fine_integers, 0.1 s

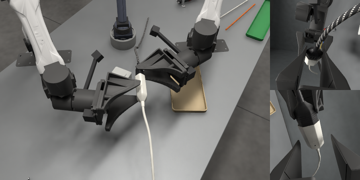R 379 10 177, 23 97 2, 8 -4 100, 68. L 316 27 178, 49 -87 -2, -3 0 -100, 34. Camera 763 -32 683, -60 6 -79, 10 99 0
37934,990,17664,3358,21002,21611,6823,31572,2741,17784,-5412,19525,-19377,3448

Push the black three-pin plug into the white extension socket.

37461,-2190,18052,3523,20958,21505,6821,31583,2742,17741,-5383,19531,-19344,2447
